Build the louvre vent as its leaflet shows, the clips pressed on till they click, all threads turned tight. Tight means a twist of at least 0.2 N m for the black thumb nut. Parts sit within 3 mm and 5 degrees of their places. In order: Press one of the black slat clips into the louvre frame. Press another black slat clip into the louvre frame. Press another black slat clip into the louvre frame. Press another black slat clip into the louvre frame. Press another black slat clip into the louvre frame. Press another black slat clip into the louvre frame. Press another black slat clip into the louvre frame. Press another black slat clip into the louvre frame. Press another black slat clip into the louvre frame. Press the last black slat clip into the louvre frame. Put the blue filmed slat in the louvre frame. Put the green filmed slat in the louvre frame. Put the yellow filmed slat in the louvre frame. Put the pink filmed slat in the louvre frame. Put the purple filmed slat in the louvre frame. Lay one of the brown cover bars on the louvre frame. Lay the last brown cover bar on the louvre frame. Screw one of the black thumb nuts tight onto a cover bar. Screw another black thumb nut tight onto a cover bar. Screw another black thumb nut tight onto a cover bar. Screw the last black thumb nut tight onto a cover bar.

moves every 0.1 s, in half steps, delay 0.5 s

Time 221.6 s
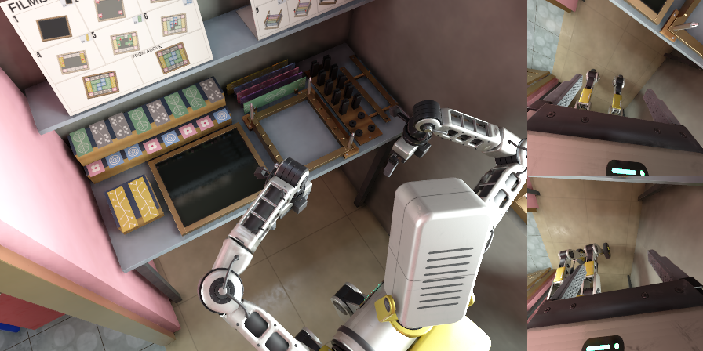C563 R595750389500600500572500569110e660722376 L513750351500600500572500569110e475702290

hold
B504500498
B513500493
B525500486
B538499479
B549499473
B557498468
B562498465
L501500502 B564498464
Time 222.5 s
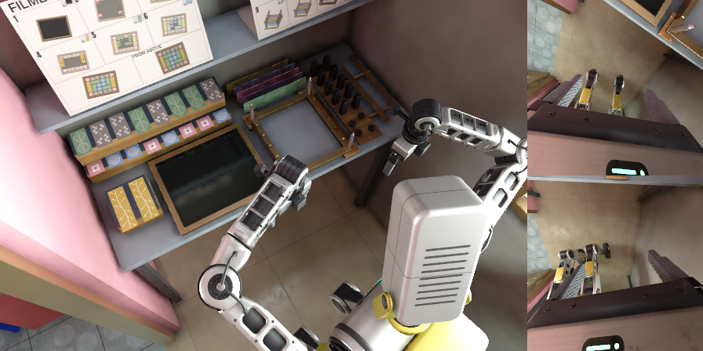C563 R594749391500600500573500568110e660722377 L512750354500600500573500568110e474702292

B564498464
R502500499 B562498465
B557498468
B549499472
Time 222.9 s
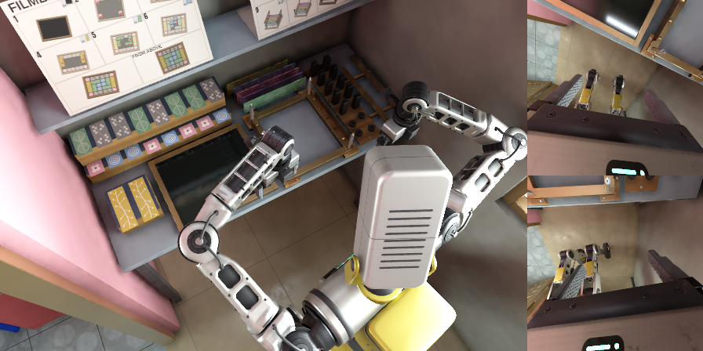C563 R590750406500600500579500562110e654722385 L505750376500600500579500562110e463702315

B538499478
B527499484
R499498498 B514500492
B507500503
